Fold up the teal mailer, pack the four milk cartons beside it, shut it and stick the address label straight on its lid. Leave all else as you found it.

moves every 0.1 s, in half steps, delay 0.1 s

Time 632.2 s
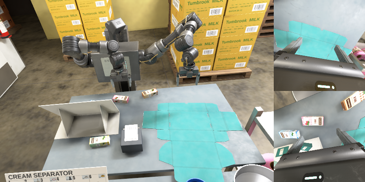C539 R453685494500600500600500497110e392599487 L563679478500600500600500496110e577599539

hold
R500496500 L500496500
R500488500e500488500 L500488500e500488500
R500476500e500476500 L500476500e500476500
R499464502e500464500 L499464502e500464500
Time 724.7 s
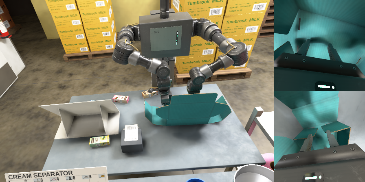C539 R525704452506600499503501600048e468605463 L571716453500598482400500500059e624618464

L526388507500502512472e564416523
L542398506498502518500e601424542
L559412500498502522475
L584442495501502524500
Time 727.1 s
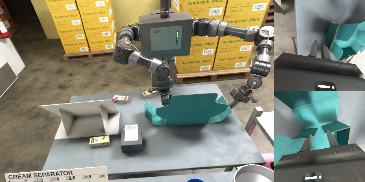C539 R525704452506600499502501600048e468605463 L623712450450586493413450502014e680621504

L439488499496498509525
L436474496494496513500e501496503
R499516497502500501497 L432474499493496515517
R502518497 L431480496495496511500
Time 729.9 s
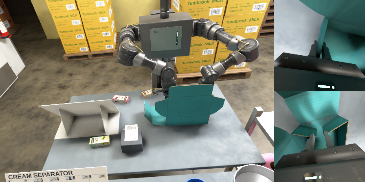C539 R531707452506600499502501600032e474608463 L588718446499595468400499502013e641621471

L512504493496500500494
L509504494498500496494
L508502495498500496495
L506502494498498499495
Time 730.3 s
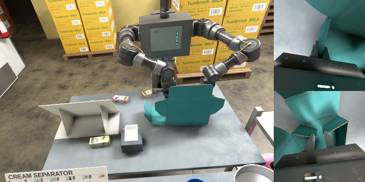C539 R531707452506600499503501600031e474608463 L588719445499594466400500503009e642621471

hold
hold
hold
hold
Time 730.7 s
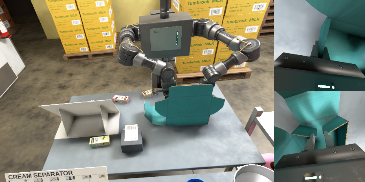C539 R531707452506600499503501600031e474608463 L588719445499594466400500502008e642621471

L508506495500500500508
L508510495e499500502
L507516497
L507520497501498498508
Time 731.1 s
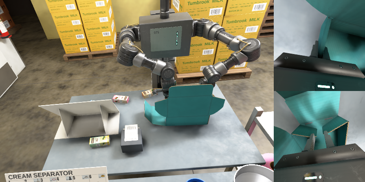C539 R531707452506600499503501600031e474609463 L588720445499594466400500503009e642621471

L507522497
L507524497
L508528495
L508532495
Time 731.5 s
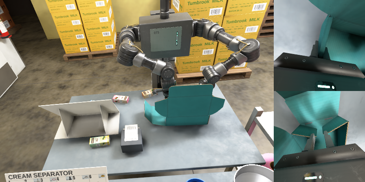C539 R531707452506600499503501600031e474609463 L588721445499595468400500502010e641622471

hold
hold
L507526493
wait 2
R486476503503498502519 L507520493493500500490
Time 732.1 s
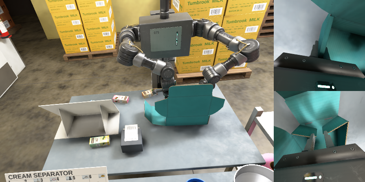C539 R531707452506600499503501600031e474609463 L588721445499595469400500502009e641623471

R477442506502494501513 L507514493
R470440506494472498500 L507510493
R464456508485450497505 L505504492
R462468511482440495500
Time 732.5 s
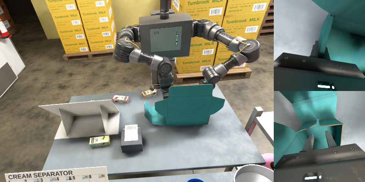C539 R524696454507600495484506598038e465600464 L589721445499595469400500502009e641622471

R459472509480436494495e434462514 L503504495
R454474508481436492500 L502504497494500498500
R452476507481438492495
R447482504481438492500
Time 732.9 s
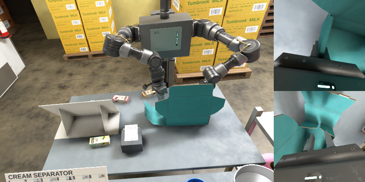C539 R515690456517598486442521579028e449593468 L589721445500595468400500502009e641622471

R438490500482436491497
R425500494483436489500
R415508488483438489496e372526558
R408514483484438487500e381532566
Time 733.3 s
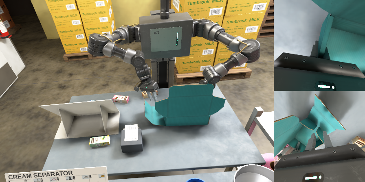C539 R499689455531594485416535541021e424597477 L589721445500595468400500502009e641622471

R414520482484440487494
R438540486486450484500
R469556489492466483500
R488548492497480486500
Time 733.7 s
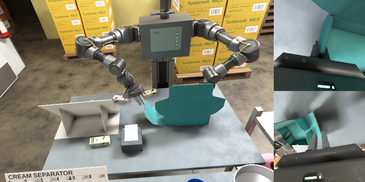C539 R486695452545589489411545509015e407607488 L589721445500595468400500502009e641622471

R496528495498488492500
R500510500
hold
hold
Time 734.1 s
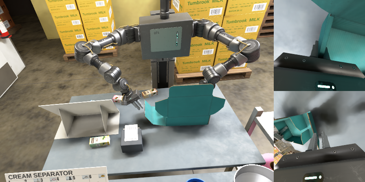C539 R485700452550586492414550501015e405611489 L589721445500595468400500502009e641622471

hold
hold
hold
hold
R502500501
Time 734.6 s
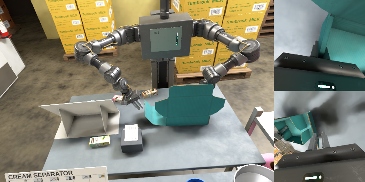C539 R485700452550586492413550502015e405611489 L589721445500595468400500502009e641622471

hold
R500500500
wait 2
R513526499
R526552500500502500500
R533562500e532538473
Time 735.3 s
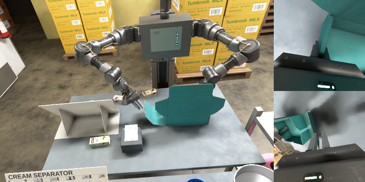C539 R488706452550586492413550502015e408614487 L589721445500595468400500502009e641622471

R536550500498502499509e529534474
R548522500498502496500e527524477
R560492499497502491525e524510482
R569476497494504487500
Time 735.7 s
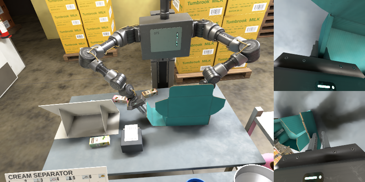C539 R496712452551585490414552503030e413619482 L589721445500595469400500502009e642622471

R569474497493504486510
R569482497493504488500
R569484492494504494500
R569486490496504500500
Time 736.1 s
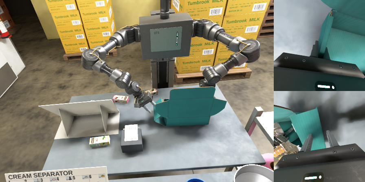C539 R510707451558580485419559502047e419621478 L589721445500595468400500502009e641622471

R566486490495502504500
R555490493494504513500
R538494496493504522497e578464460
R534496498494504524500e586460463
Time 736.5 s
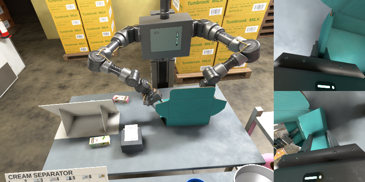C539 R523704450551583479415552502047e432617471 L589721445500595468400500502009e641622471

R532498499493504526503e593460467
R521500497495504530500e597460472
R509502497497502534509e600456479
R505502496499500535500e605458485
